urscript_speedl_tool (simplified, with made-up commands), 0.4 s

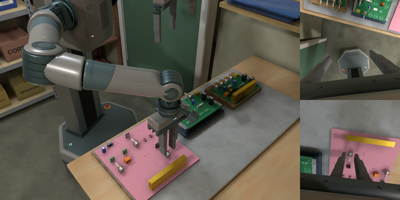R 43 690 585, 0 100 1, -77 0 -64, 29. L 52 488 1033, 0 100 0, -47 0 -88, 128. Base. Camera 753, -2 64 77, 100 2 0

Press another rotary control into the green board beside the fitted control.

right: speedl(in_tool([0.002, 0.000, -0.001, -0.01, 0.00, 0.00]), a=5)
right: rq_move(198)
left: speedl(in_tool([0.000, 0.000, 0.000, 0.00, 0.00, 0.00]), a=5)
left: rq_move(0)
set_base([0.000, 0.000, 0.000])
